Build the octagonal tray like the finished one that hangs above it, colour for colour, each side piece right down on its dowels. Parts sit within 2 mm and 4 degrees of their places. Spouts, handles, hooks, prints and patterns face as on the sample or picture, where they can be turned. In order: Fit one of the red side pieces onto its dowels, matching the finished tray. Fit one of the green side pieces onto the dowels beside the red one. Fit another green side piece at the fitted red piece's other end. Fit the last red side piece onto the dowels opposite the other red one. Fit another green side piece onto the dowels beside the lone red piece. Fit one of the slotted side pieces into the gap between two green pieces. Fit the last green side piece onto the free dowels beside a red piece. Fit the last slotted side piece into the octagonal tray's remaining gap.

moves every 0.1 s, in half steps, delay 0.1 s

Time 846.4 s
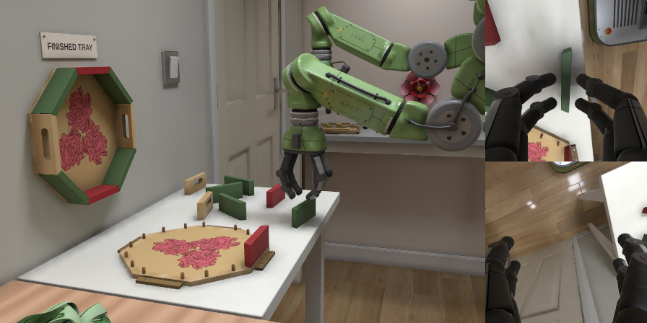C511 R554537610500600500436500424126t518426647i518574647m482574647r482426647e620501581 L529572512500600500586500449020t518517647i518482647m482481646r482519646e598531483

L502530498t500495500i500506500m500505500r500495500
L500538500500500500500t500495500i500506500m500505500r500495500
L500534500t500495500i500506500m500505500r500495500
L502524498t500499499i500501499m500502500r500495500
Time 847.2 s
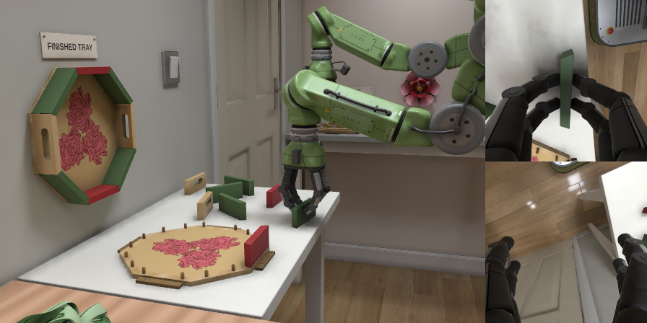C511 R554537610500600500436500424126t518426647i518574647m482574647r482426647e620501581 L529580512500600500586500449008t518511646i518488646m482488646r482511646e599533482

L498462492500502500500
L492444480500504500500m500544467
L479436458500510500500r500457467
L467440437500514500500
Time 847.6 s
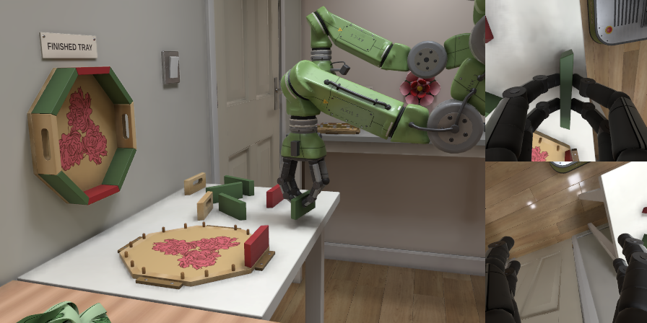C511 R554537610500600500436500424126t518426647i518574647m482574647r482426647e620501581 L528571509500600500585500447007t519511646i518488646m482488645r482511645e596531482

L456460417500518498500
L450480403498522500500
L446492397498524500500
L444496397498524500500
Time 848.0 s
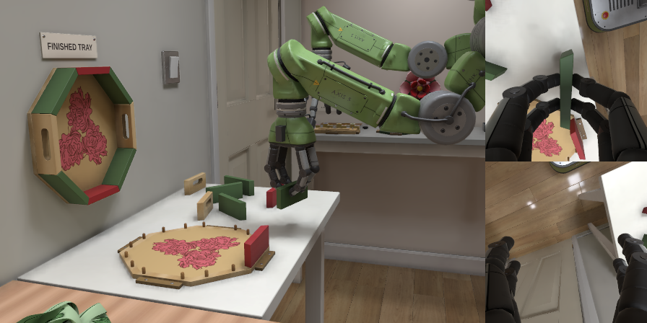C511 R554537610500600500436500424126t518426647i518574647m482574647r482426647e620501581 L517564489501600501575500434007t519511646i518488646m482488645r482511645e589527480

L446498397498522500500
L446500395498524502500
L446498395500524502500
L444498397500524502500
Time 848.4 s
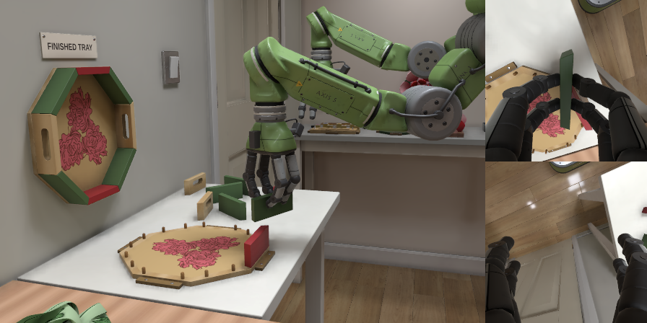C511 R554537610500600500436500424126t518426647i518574647m482574647r482426647e620501581 L505564467501600501563500423007t519511646i518488646m482488645r482511645e578523474

L446498397498522502500
L446498397498522502500
L448498405498522502500
L454500415498520502500
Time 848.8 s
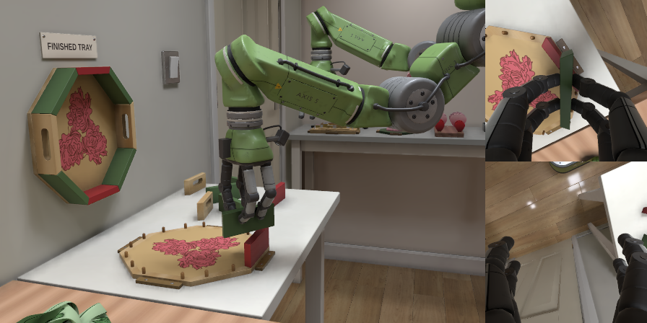C511 R553537610500600500436500424126t518426647i518574647m482574647r482426647e620501581 L495564448501600501552500415007t519511646i518488646m482488645r482511645e566518465

L466506435498516502500
L477514459498510502500
L490526482
L498534496
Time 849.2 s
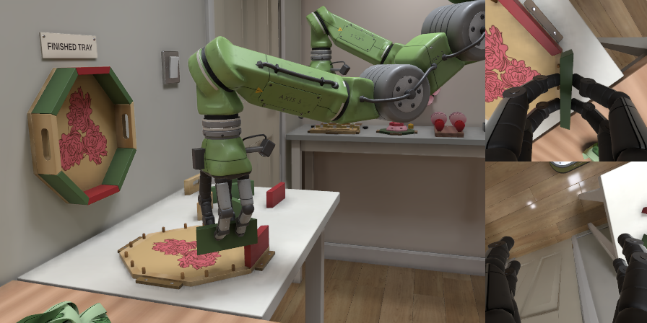C511 R553537610500600500436500424126t518426647i518574647m482574647r482426647e620501581 L488567436501600500543500410007t519511646i518488646m482488645r482511645e560514460

L500528500
L500514502
L502504502500502502500
hold
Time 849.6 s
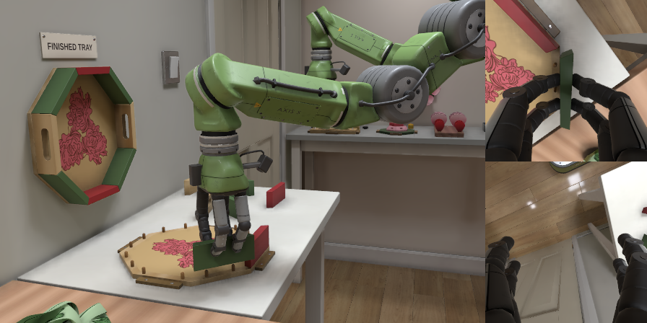C511 R553537610500600500436500424126t518426647i518574647m482574647r482426647e620501581 L488572436501600500543500410007t519511646i518488646m482488645r482511645e561515461

hold
hold
L500500506
L498502510
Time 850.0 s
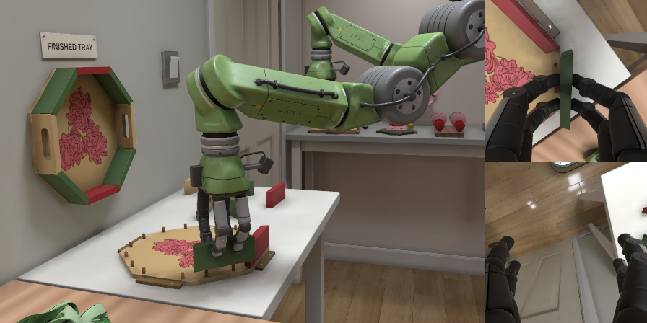C511 R554537610500600500436500424126t518426647i518574647m482574647r482426647e620501581 L488572436500600500543500409007t519511646i518488646m482488645r482511645e561515461

L496504514
L496504516
L496504516
L498506512502500500500
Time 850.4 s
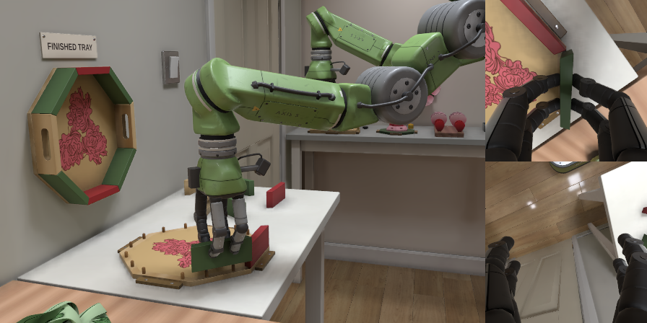C511 R553537610500600500436500424126t518426647i518574647m482574647r482426647e620501581 L487573439500600500542500409007t519511646i518488646m482488645r482511645e560515462

L500506508
L502506504
L502512502
L502518500
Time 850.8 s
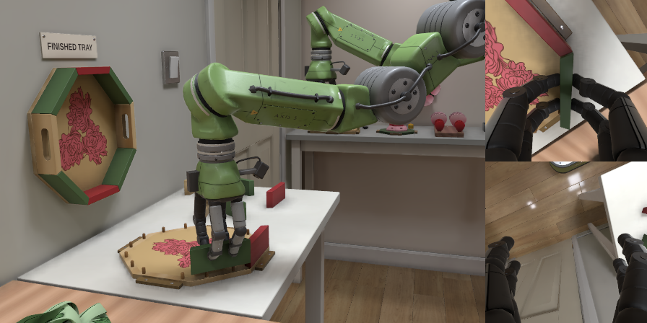C511 R554537610500600500436500424126t518426647i518574647m482574647r482426647e620501581 L486575440500600501543501409007t519511646i518488646m482488645r482511645e560515462

L504524500
L504530500
L504528502
hold
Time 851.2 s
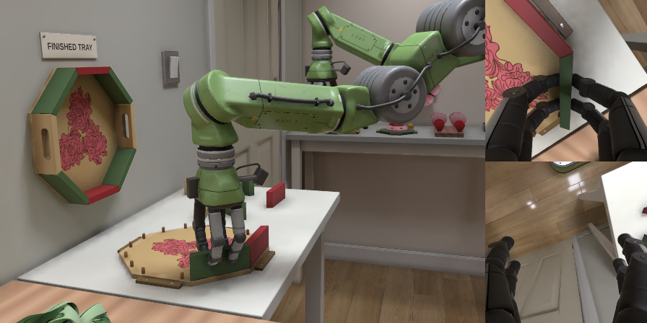C511 R554537610500600500436500424126t518426647i518574647m482574647r482426647e620501581 L486578440500600501543501410007t519511645i518488646m482488645r482511645e559515462

hold
hold
L506514500t500482491i500527486m500525487r500475487
L506508500t500499500i500501500m500501500r500499500
L504506500t500501500i500499500m500499500r500501500
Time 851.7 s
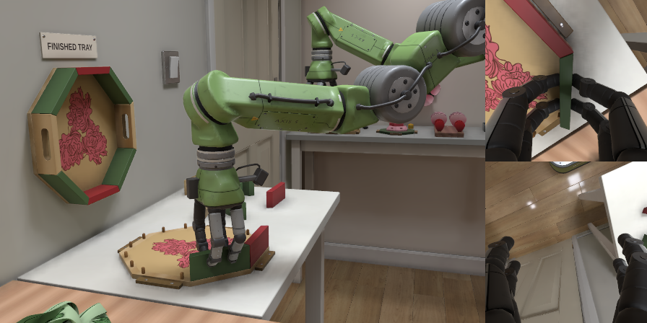C511 R554538610500600500436500424126t518426647i518574647m482574647r482426647e620501581 L486578440500600501543501409010t519512646i518487646m482487646r482513646e559515462

L504502500t500501500i500499500m500499500r500501500
L504500500t500501500i500499500m500499500r500501500
L504496500t500502500i500498500m500498500r500501500
L504490502t500506500i500494500m500494500r500506500
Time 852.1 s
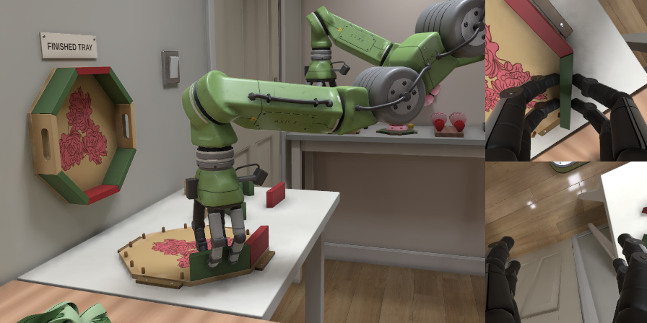C511 R553537610500600500436500424126t518426647i518574647m482574647r482426647e620501581 L486578440500600501542501409013t519514646i518485647m482485646r482514646e560515462

L504480502t500507500i500494500r500506500
L504462502t500504501i500496500
L502452506500502500500r500502501
L503456524500510500500
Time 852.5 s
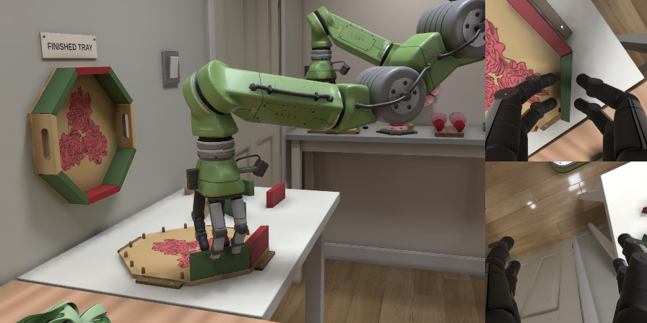C511 R553537610500600500436500424126t518426647i518574647m482574647r482426647e620501581 L486571440500600501542501409025t519520647i518479647m482480646r482520646e560515462

L503472546500522500500m500500501
L506486574498534500500t500501500
L504494596498546500500
L507498612500552500500
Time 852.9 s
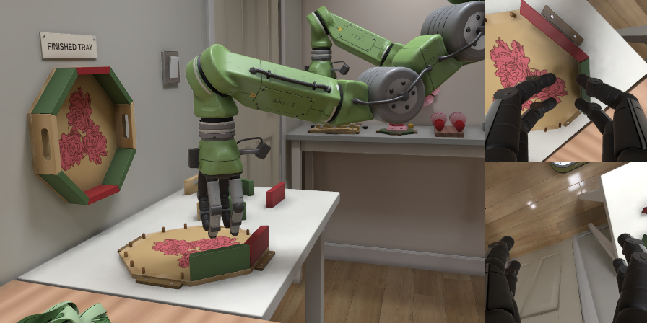C511 R553537610500600500436500424126t518426647i518574647m482574647r482426647e620501581 L486568457500600500515500401025t519521647i518479647m482480647r482520647e562516468

L507498618500554500500
L507498618500556500500
L507498618502556500500
L505498616502556500500
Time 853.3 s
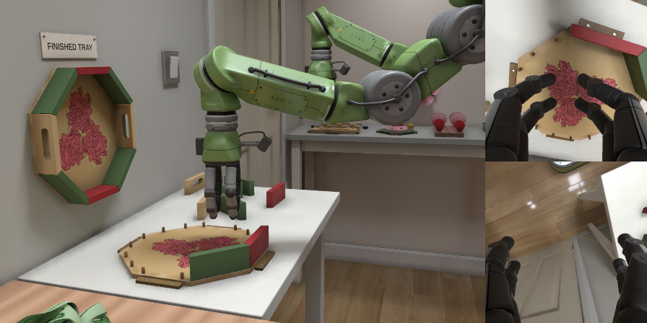C511 R554537610500600500436500424126t518426647i518574647m482574647r482426647e620501581 L487567478500600500481500402025t519521647i518479647m482480647r482520647e564517478

L505500618500556500500
L507500618500556500500
L507498618502556500500
L507498616502554500500
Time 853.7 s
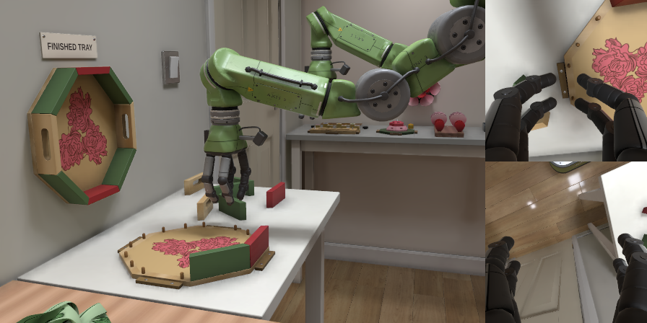C511 R554537610500600500436500424126t518426647i518574647m482574647r482426647e620501581 L488568503500600500443500418025t519521647i518479647m482480647r482520647e563516487

L507500610502552500500
L504506596500546500500
L504512576502538500500
L503514548502524502500
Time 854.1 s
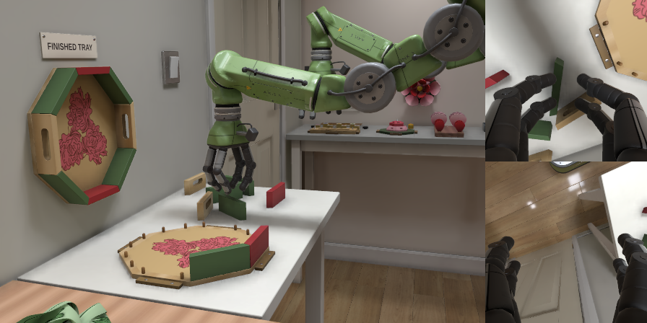C511 R554537610500600500436500424126t518426647i518574647m482574647r482426647e620501581 L489570525501600500418500443025t519521647i518479647m482480647r482520647e560513496

L503512524502512502500
hold
hold
hold
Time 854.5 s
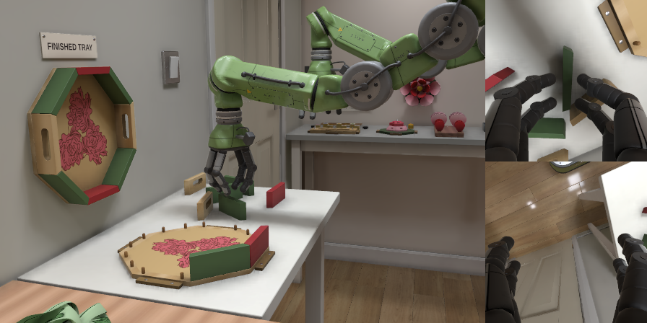C511 R554537610500600500436500424126t518426647i518574647m482574647r482426647e620501581 L489571527500600500416500446025t519521647i518479647m482480647r482520647e560513498

L502500498
Lt500496500i500503500m500504500r500497500
L502506498t500494500i500505500m500506500r500495500
L502514498t500494500i500505500m500506500r500495500
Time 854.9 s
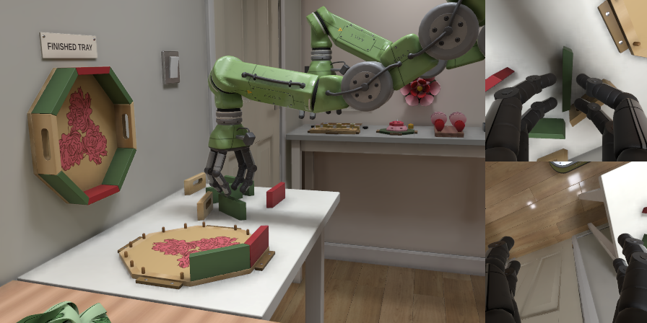C511 R554537610500600500436500424126t518426647i518574647m482574647r482426647e620501581 L489572526500600500416500446018t519516647i518483647m482484647r482517647e561513497

L502530498t500494500i500505500m500506500r500494500
L502542498t500494500i500505500m500506500r500494500
L502536498t500494500i500505500m500506500r500494500
L502524498t500493497i500509496m500511495r500490496
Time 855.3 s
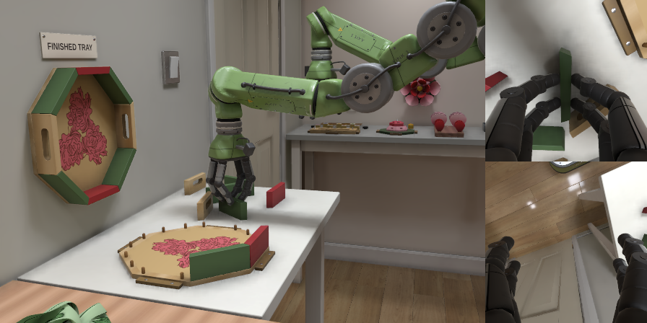C511 R554537610500600500436500424126t518426647i518574647m482574647r482426647e620501581 L489578526500600500416500446011t519512648i518485647m482486648r482513647e560514497

L502514498t500480489i500529484m500530482r500472484
Lt500470480i500543470m500544468r500458470
L504502498t500467477i500546465m500547463r500455465
L504490498i500546466
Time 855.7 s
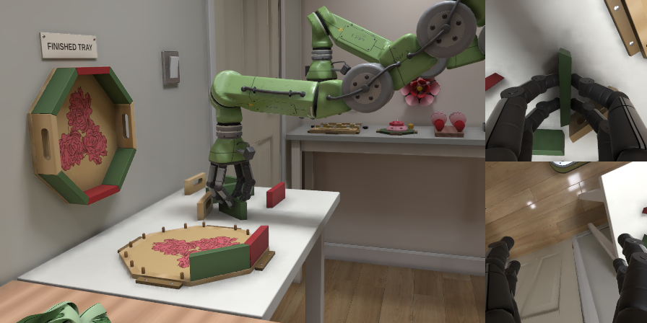C511 R554537610500600500436500424126t518426647i518574647m482574647r482426647e620501581 L489579526500600500416500446007t519510646i518487646m482488646r482511646e560514497

L506468492t500468478r500456466
L510442480500502500500
L519432456500504500500
L528438431500506500500
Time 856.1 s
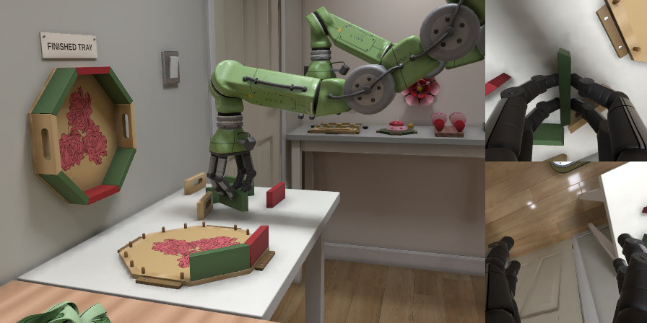C511 R553537610500600500436500424126t518426647i518574647m482574647r482426647e620501581 L490570522500600500415500447007t519509646i518487646m482488646r482511646e563515495

L534458409500508500500
L538480395500510498500
L539498389498510498500
L541508389498510498500
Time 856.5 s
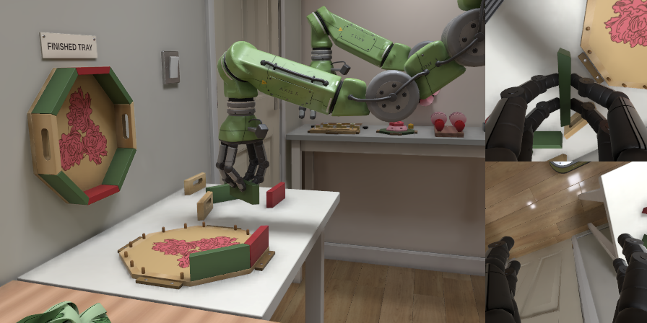C511 R554537610500600500436500424126t518426647i518574647m482574647r482426647e620501581 L499565499499600501412500453007t519509646i518487646m482488646r482511646e572519486

L538522399498508498500
L532534413498508500500
L523532441
L515524466
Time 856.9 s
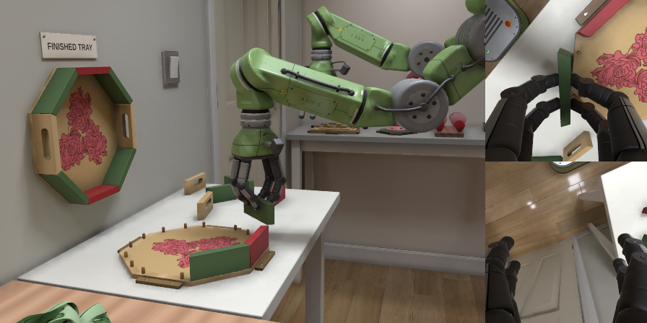C511 R554537610500600500436500424126t518426647i518574647m482574647r482426647e620501581 L504570484499600500410500457007t519509646i518487646m482488646r482511646e580522479

L508512486500502498500
hold
L502498500498500500500
hold
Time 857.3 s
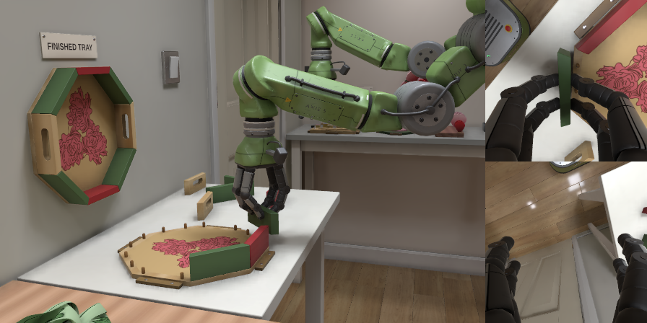C511 R553537610500600500436500424126t518426647i518574647m482574647r482426647e620501581 L505572483500600500409500458007t519509646i518487646m482488646r482511646e580523479

hold
L496500496
L490502494502502500500
L486502492502504500500
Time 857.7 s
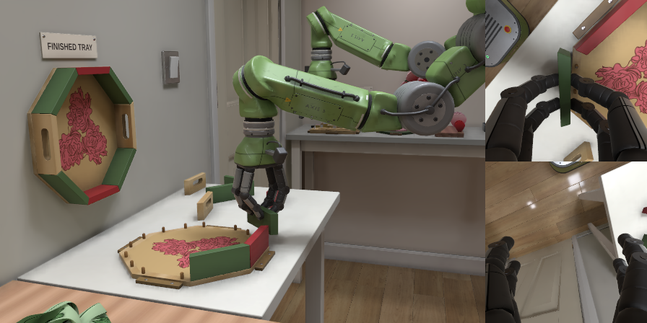C511 R554537610500600500436500424126t518426647i518574647m482574647r482426647e620501581 L503572482500600500409500458007t519509646i518487646m482488646r482511646e579523479

L486502492
L488504494502504502500
L490504494
L494504496
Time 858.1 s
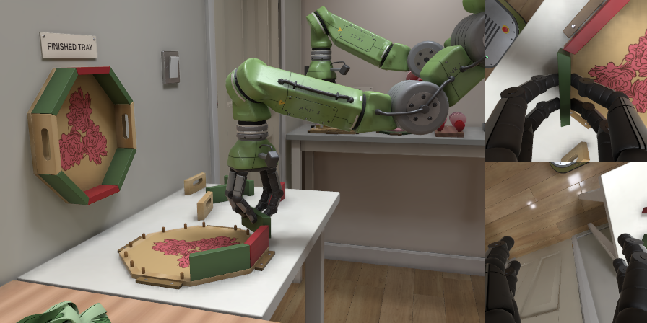C511 R553537610500600500436500424126t518426647i518574647m482574647r482426647e620501581 L500573481500600501408500460007t519509646i518487646m482488646r482511646e577522478

L500506498500500500500
L502514500
L502518500
L502526500t499469479
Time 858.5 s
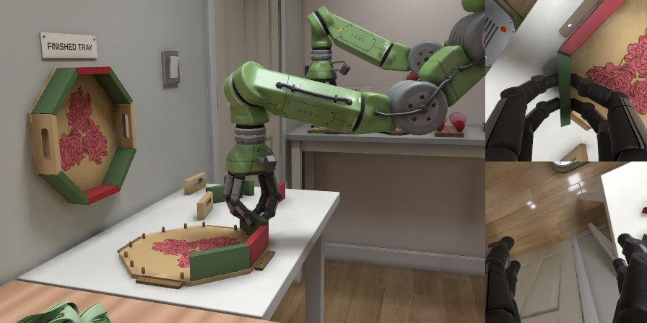C511 R554537610500600500436500424126t518426647i518574647m482574647r482426647e620501581 L500575480500600501408500460007t519509645i518487646m482488646r482511646e577522478

L502532500
L504528500
hold
hold
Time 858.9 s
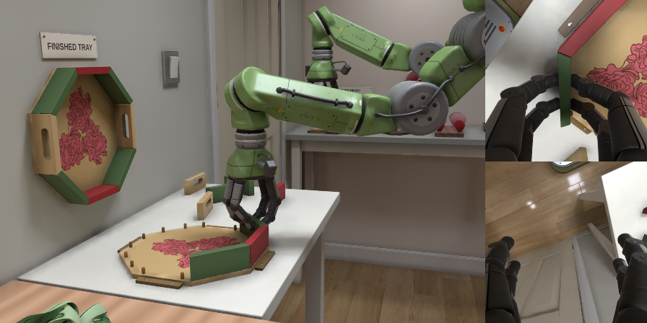C511 R554537610500600500436500424126t518426647i518574647m482574647r482426647e620501581 L500577481499600501408500460007t518509645i518487645m482488646r482511645e576523478

L504514500t500483491i500526487m500527486r500474486
L504510498t500501500i500501500m500501500r500499500
L502506498i500499500m500499500r500501500
L502504498t500501500i500499500m500499500r500501500
L504500500t500501500i500499500m500499500r500501500
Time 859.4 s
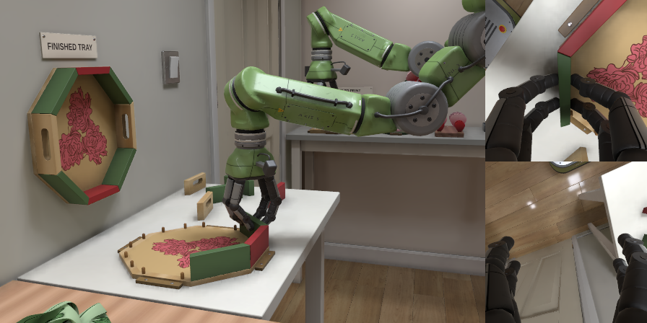C511 R554538610500600500436500424126t518426647i518574647m482574647r482426647e620501581 L500577481500600501408500460011t519511646i518484646m482485647r482513646e576523478

L504496500t500503500i500499500m500499500r500502500
L504490500t500510500i500492500m500492499r500510500
L502480500t500514500i500489500m500489499r500514500
L504464500i500491500m500491500r500511500
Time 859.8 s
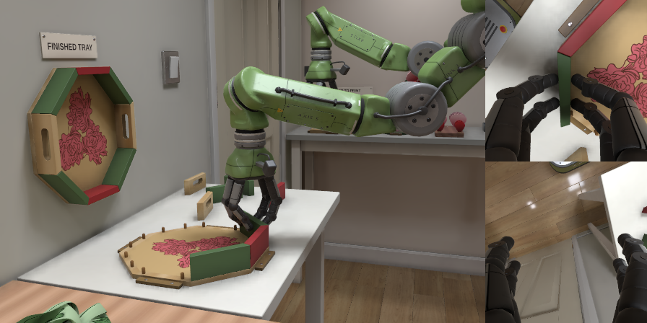C511 R553537610500600500436500424126t518426647i518574647m482574647r482426647e620501581 L500576481500600501408501460023t519518646i518479646m482481646r482518646e577523478

L506454504500502500500t500505501i500497501
L514460520500508500500
L527476537500514500500
L543488559500524500500
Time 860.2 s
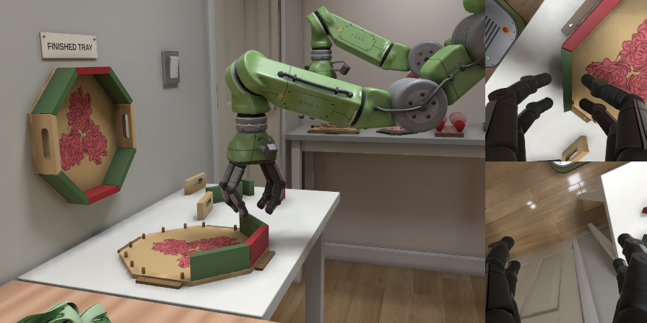C511 R554537610500600500436500424126t518426647i518574647m482574647r482426647e620501581 L502568483500600501407500464036t519526647i518474647m482474646r482527646e578521479

L558494577498530500500
L566498589500534498500
L570500594500536498500
L570500596500538500500
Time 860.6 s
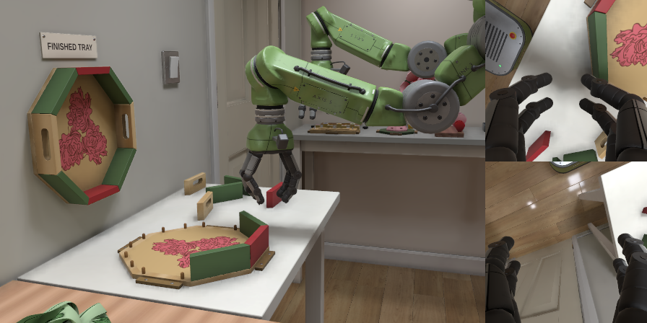C511 R554537610500600500436500424126t518426647i518574647m482574647r482426647e620501581 L513567499500600501401500485036t519526647i518474647m482474646r482527646e588523483

L570500596500538500500
L570500594500538498500
L570500594502538498500
L568500592502538500500
